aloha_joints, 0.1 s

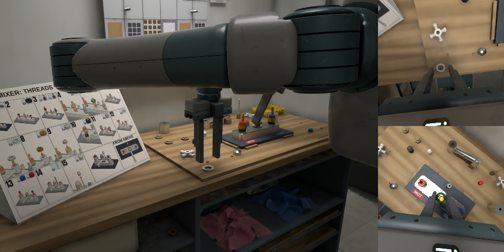R joints 79 45 -83 120 -110 78 -138, 592 -159 84, 29 19 -94, 55 -84 0, 30. L joints 84 40 -93 129 -98 88 -87, 457 153 55, 0 0 -100, 5 -100 0, 48. Torso joints 653. Base. Camera -225 639 398, 81 -50 -29, -53 -85 0
[1.470, 0.697, -1.617, 2.256, -1.705, 1.534, -1.524, 0.38, 1.387, 0.792, -1.445, 2.095, -1.922, 1.366, -2.411, 0.24, 0.653, 0.000, 0.000, 0.000]

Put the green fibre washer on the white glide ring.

[1.470, 0.697, -1.617, 2.256, -1.705, 1.534, -1.524, 0.38, 1.369, 0.791, -1.453, 2.092, -1.943, 1.354, -2.410, 0.16, 0.653, 0.000, 0.000, 0.000]
